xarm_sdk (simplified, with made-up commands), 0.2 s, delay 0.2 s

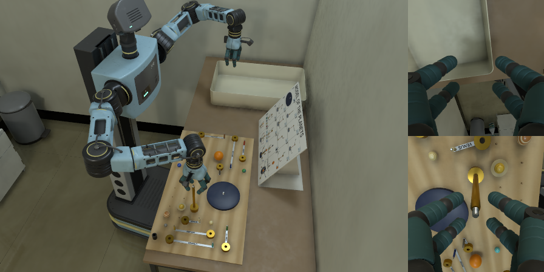R 448 -312 141, 0 0 -100, -100 2 0, 27, tips 19 -22 131, 19 22 131, -19 21 131, -19 -21 131. L 387 371 272, 0 0 -100, 0 -100 0, 43, tips 19 30 131, 19 -29 131, -19 -29 131, -19 29 131. Base. Camera 738 -1008 1175, -24 66 -71, 94 34 0
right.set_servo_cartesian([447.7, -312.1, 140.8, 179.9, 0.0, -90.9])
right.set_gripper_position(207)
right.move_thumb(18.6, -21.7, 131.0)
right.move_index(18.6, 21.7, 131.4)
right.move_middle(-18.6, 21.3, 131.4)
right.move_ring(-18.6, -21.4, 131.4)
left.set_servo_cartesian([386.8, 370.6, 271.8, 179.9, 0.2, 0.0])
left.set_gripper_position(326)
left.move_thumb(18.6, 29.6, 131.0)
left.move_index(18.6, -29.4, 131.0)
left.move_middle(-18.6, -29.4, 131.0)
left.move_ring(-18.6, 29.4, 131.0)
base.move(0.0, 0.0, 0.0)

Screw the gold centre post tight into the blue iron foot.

right.set_servo_cartesian([447.6, -312.1, 141.0, 179.9, 0.0, -90.9])
right.set_gripper_position(82)
right.move_thumb(18.6, -13.7, 131.0)
right.move_index(18.6, 12.4, 131.3)
right.move_middle(-18.6, 11.7, 131.3)
right.move_ring(-18.6, -12.1, 131.3)
left.set_servo_cartesian([386.7, 370.6, 271.9, 180.0, 0.1, 0.0])
left.set_gripper_position(327)
left.move_thumb(18.6, 29.5, 131.3)
left.move_index(18.6, -29.4, 131.5)
left.move_middle(-18.6, -29.4, 131.5)
left.move_ring(-18.6, 29.4, 131.5)
base.move(0.0, -0.1, 0.0)
